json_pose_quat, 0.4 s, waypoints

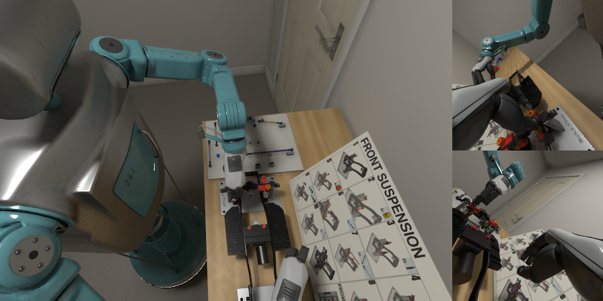R 529 -206 146, 35 44 -82, 29 78 55, 12, tips 15 33 124, 21 60 125, 4 60 125. L 385 -16 114, 1 -3 -100, -14 99 -3, 6, tips 17 -31 124, 16 -61 125, 7 -45 69. Base. Camera 405 -289 732, -6 55 -83, 100 3 -6
{"right": {"position": [0.529, -0.206, 0.146], "rotation": [0.134, 0.195, 0.935, 0.265], "gripper": 0.012, "thumb": [0.015, 0.033, 0.124], "index": [0.021, 0.060, 0.125], "middle": [0.004, 0.060, 0.125]}, "left": {"position": [0.385, -0.016, 0.114], "rotation": [0.005, -0.072, 0.997, -0.016], "gripper": 0.006, "thumb": [0.017, -0.031, 0.124], "index": [0.016, -0.061, 0.125], "middle": [0.007, -0.045, 0.069]}, "base": [0.000, 0.000, 0.000]}

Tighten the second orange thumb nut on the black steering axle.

{"right": {"index": [0.022, 0.060, 0.125]}, "left": {"gripper": 0.000, "thumb": [0.015, -0.042, 0.122], "index": [0.018, -0.048, 0.122]}}
